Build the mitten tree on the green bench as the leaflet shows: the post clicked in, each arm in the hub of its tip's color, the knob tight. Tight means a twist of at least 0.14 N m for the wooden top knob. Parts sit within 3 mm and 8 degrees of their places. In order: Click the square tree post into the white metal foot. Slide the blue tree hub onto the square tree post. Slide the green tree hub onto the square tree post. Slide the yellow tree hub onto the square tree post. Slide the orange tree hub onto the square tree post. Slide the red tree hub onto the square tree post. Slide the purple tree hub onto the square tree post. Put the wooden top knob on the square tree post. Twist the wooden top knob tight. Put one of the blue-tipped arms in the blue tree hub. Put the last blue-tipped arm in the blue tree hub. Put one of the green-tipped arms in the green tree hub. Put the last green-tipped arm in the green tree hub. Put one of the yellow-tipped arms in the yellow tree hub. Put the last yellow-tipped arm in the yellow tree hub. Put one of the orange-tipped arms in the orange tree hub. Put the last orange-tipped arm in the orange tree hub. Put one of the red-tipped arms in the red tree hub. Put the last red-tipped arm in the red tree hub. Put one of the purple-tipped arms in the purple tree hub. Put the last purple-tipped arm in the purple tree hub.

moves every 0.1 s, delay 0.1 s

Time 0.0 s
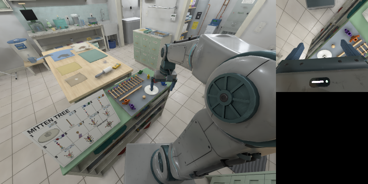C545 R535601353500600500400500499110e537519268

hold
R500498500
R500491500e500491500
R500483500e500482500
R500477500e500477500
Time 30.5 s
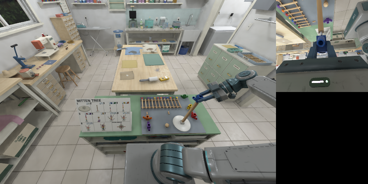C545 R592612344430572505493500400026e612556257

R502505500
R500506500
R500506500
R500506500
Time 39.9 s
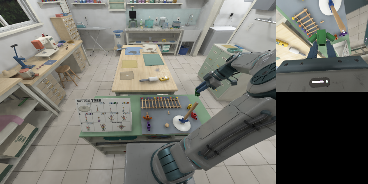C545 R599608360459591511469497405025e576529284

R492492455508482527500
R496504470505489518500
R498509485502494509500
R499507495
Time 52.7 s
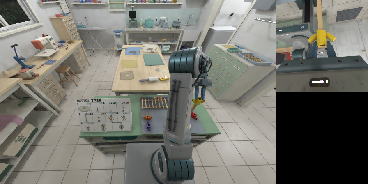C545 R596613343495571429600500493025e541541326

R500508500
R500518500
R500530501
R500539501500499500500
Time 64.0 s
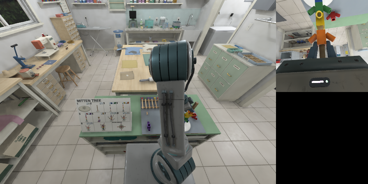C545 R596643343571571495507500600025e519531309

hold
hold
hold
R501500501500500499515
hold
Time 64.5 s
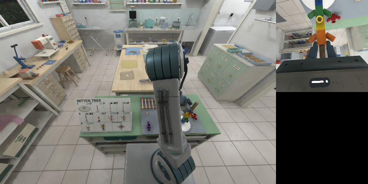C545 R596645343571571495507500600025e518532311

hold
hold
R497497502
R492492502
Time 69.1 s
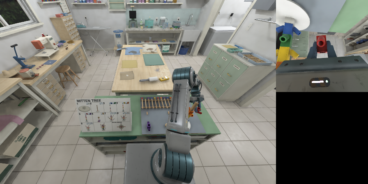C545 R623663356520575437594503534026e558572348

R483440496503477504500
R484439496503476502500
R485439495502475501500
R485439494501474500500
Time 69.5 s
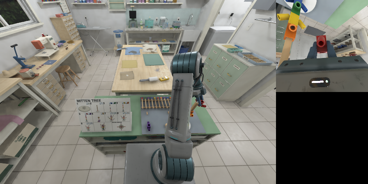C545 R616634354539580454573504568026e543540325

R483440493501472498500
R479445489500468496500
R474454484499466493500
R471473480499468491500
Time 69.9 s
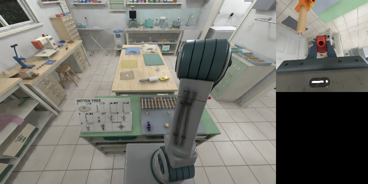C545 R608613350557578474540501592026e537527303

R472493480499473491500
R480506487498483494500
R490510494499493497500
R497507499499498499500
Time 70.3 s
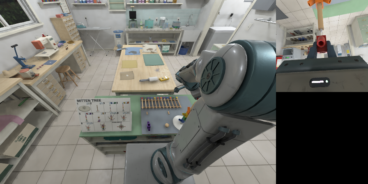C545 R598610343570571495508500600026e538519277

hold
R500500499
hold
hold
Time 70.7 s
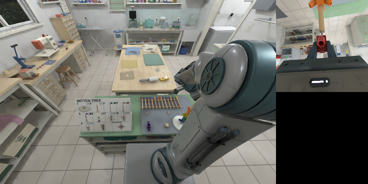C545 R598612343571571495507500600026e538519276

R500502500
R501504501
R501506502501500500500
R501506501
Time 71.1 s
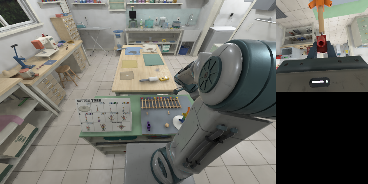C545 R598613343571571495507500600026e538519277

R501505500
R500505500
R500506500
R500506500
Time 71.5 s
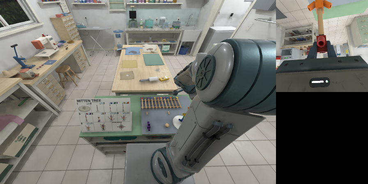C545 R598615343570571495507499600026e537520279

R500506500
R500506500
R500506500
hold
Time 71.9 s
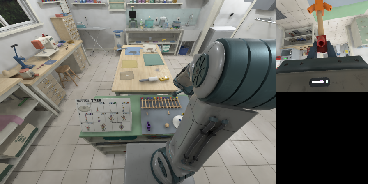C545 R598618343570571496507499600026e537520281

hold
R500500500
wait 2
R500505500
R500513500
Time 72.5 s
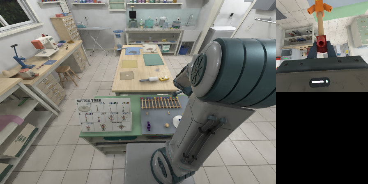C545 R598619343570571495507499600026e537520282

R500523500
R500532500
R500535501
R500533501
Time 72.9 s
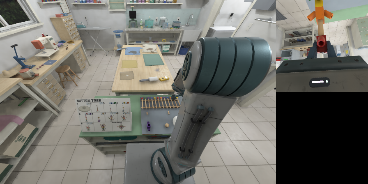C545 R598628343570571495507500600026e534522290

R500525500
R500516500
R500507500
hold
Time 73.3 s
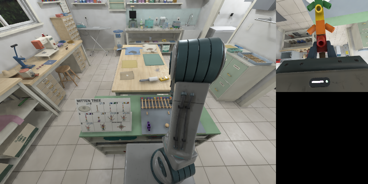C545 R598639343570571495507500600026e531526301

hold
R500501500500500500514
hold
hold
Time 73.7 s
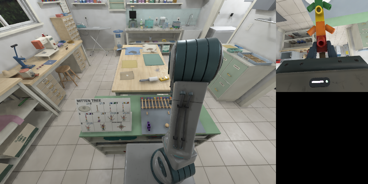C545 R598639343570571495507500600040e531526302

hold
R498498500
R493493501
R488488501
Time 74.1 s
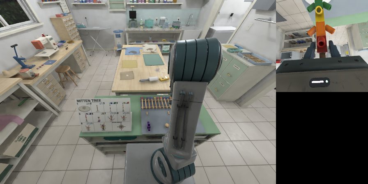C545 R598639343570571495507500600040e531526302

R483487501
R477487502500500502500
R468485502499500509500
R460481501498501518500
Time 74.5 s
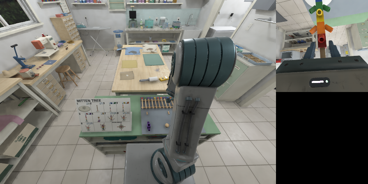C545 R591634344570572495507500600040e531523295

R453475500497502527500
R450473499495505534500
R452478498491509537500
R459491499487513536500
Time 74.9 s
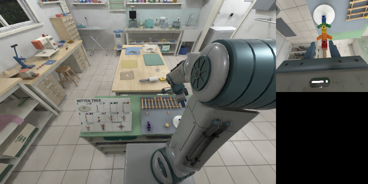C545 R569623344535593488511509599040e537520279

R469511499479519530500
R477528499472523521500
R480542501467526511500
R478550502465527502500
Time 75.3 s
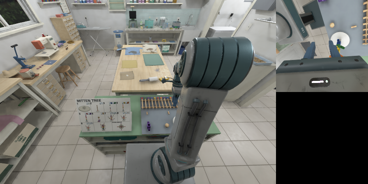C545 R558626343495591459525541588040e534525298

R473554503467526492500
R467554504471525483500
R460553502479523473500
R457551500487521465500
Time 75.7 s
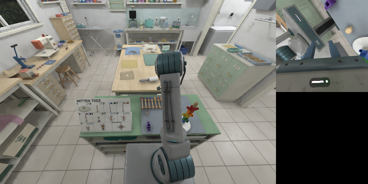C545 R544651344479562425563567538040e523553337

R456547497495520460500
R458544495502519460500
R465539492506516464500
R474532491507513472500
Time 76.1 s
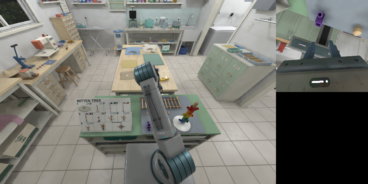C545 R528669343491565424595529514040e505563339

R485522493505508483500
R494513496503504492500
R498506498
R499502499500500500500
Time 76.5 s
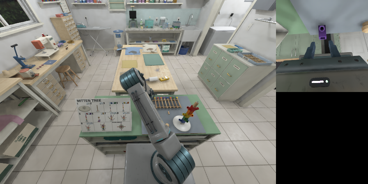C545 R521679340501571429600500502040e492568336

hold
hold
R501504495
R501509489
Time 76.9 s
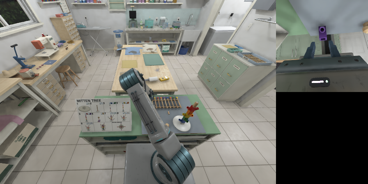C545 R521680340502571429600500502040e492568336

R501516485
R501520484
R502522486
R501522490
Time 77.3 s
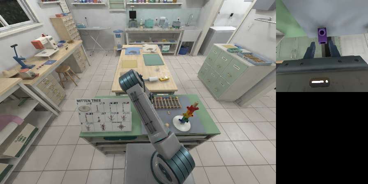C545 R521686334501570429600500502040e491571337

R500517494
R500510498500500500460
hold
R501501500
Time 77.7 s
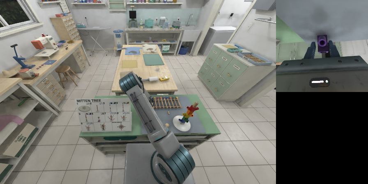C545 R521693331502570429600500502025e490576339

hold
R501500500
R500494500
R501485500
R503475500
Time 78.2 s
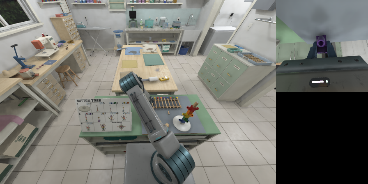C545 R521692331502570429600500502026e490575339

R507468501
R516459503
R527451505499501501500
R535448507
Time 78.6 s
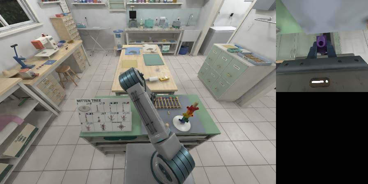C545 R526676332501571429600500502026e495561333

R540448507498501500500
R541449507499501500500
R541449507
R542449506500501499500
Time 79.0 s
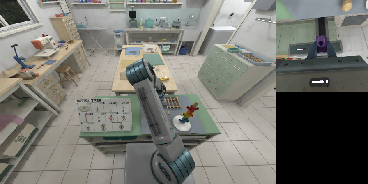C545 R540657335499570429600501500026e503552329

R541448505501501498500e525476484
R540448505502501498500
R540448504503500498500
R541449504503500498500
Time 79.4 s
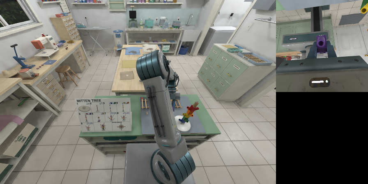C545 R557635338499572431600500499026e513541323

R543451504502501498500
R549457504500502499500
R552464504499503500500
R551478504497503501500
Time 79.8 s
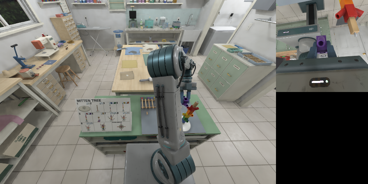C545 R576615340499575433600498497026e522536319

R545492503495502501500
R530504502496501501500
R516509501498501501500
hold
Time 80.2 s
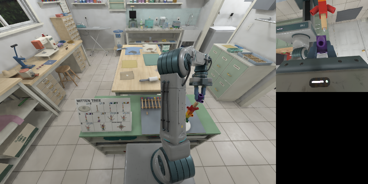C545 R594611341495571430600500493026e533543328

R501502500
hold
hold
R501502500
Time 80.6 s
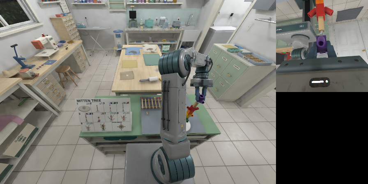C545 R595612341495571430600500493026e534543329

R501504501
R501505501
R501505501
R501505500
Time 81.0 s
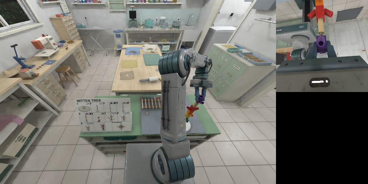C545 R596613341495571429600500493026e534544330

R501506500
R500506500
R500505501
R500505500
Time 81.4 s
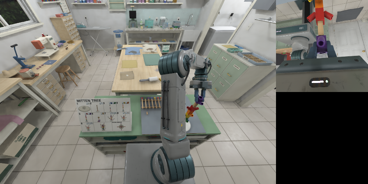C545 R596616341495571430600500493026e534545331

R500506500
R500506500
R500506501
R500504501
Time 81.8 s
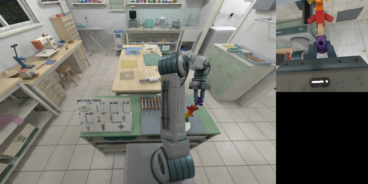C545 R596618341495571429600500493026e534546332

R500502500
hold
hold
R500501501
R500511501
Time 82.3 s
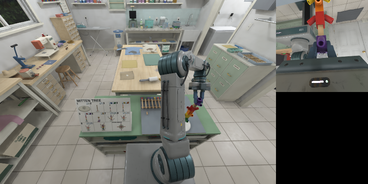C545 R596619341495571430600500493026e534546332

R500521501
R500523501
R500518501
R500510501
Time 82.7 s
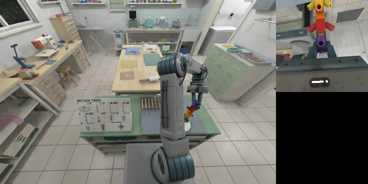C545 R596627341495571429600500493026e534550336

hold
hold
R500500500500500500500
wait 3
R500500500500500500514
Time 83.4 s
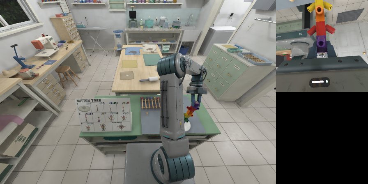C545 R596628341495571429600500493026e534550336

hold
hold
hold
R501498502
R501493508
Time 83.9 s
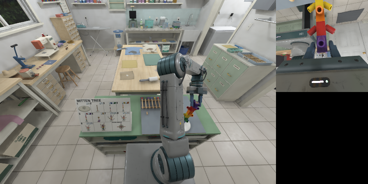C545 R596628341495571429600500493040e534550336

R501489513
R501488516500499500500
R501485518501496500506
R501479521502489500500
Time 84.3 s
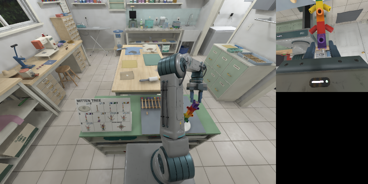C545 R596624347496571429600500494040e535551337

R499473520503479502500
R493473514504468505500
R486484509504462509500
R477507507504460514500
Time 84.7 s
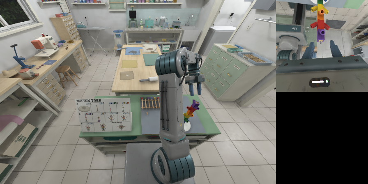C545 R595613354516575436595505530046e531545331

R471532507504461518500
R467550504505462521500
R467558499505463523500
R468561493506463524500
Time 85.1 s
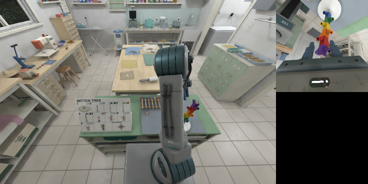C545 R582628356527585454560523577046e526536319

R471562487507462523500
R474560481508460522500
R476558477508458521500
R478557475510458519500
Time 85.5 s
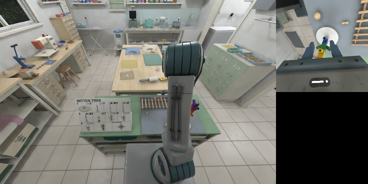C545 R570654349517595476499525597046e531532314

R480554474511460517500
R484549475510464513500
R488540480509471509500
R493527488506483506500
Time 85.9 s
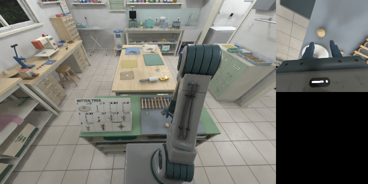C545 R562676339504600495444506583046e544533316

R497515494503492503500
R499507498
R499502500
hold
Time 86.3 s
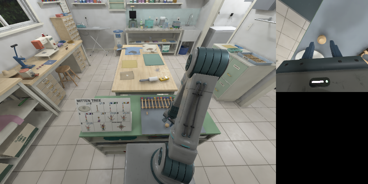C545 R560682336500600500435500576046e554537319

hold
R501509500
R501518500
R500526500
